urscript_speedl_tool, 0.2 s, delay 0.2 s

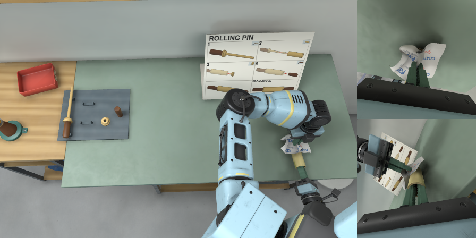R 486 1056 225, -7 19 98, 63 77 -10, 7. L 479 1040 314, 3 98 -19, 100 -1 8, 3. Base. Camera 1097, 0 93 37, 100 0 0

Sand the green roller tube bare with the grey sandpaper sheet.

speedl(in_tool([0.006, 0.001, -0.005, -0.01, 0.03, 0.16]), a=5) # right
rq_move(204) # right
speedl(in_tool([-0.180, 0.002, 0.003, 0.00, 0.00, 0.00]), a=5) # left
rq_move(241) # left
set_base([0.000, 0.000, 0.00])
